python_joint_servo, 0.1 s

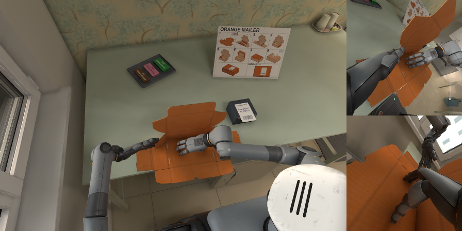R joints 33 39 -59 123 43 -58 -11, 441 52 1016, 22 2 -97, 9 99 5, 96, tips 17 -14 120, 29 102 125, 6 107 124, -18 106 121. L joints 0 56 -1 102 119 -83 14, 419 246 1079, -60 -74 -31, -80 52 31, 29, tips 60 -103 74, 33 -144 95, 6 -153 102, -22 -145 97. Torso joints 810. Base. Camera 78 243 1938, 53 -14 -84, -23 -97 2
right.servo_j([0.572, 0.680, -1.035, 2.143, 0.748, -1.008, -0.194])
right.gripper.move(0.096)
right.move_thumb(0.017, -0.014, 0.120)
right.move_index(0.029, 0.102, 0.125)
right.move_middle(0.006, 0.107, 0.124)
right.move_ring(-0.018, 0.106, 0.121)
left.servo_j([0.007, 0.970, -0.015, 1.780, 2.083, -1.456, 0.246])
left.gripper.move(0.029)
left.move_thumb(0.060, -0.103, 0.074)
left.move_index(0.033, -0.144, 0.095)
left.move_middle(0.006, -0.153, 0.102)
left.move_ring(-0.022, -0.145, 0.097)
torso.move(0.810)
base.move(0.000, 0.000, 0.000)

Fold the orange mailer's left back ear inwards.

right.servo_j([0.576, 0.675, -1.044, 2.128, 0.739, -1.022, -0.188])
right.gripper.move(0.086)
right.move_thumb(0.017, -0.011, 0.122)
right.move_index(0.027, 0.091, 0.127)
right.move_ring(-0.018, 0.107, 0.121)
left.servo_j([-0.030, 0.968, -0.013, 1.833, 2.079, -1.434, 0.255])
left.gripper.move(0.028)
left.move_index(0.033, -0.142, 0.097)
left.move_ring(-0.022, -0.144, 0.097)
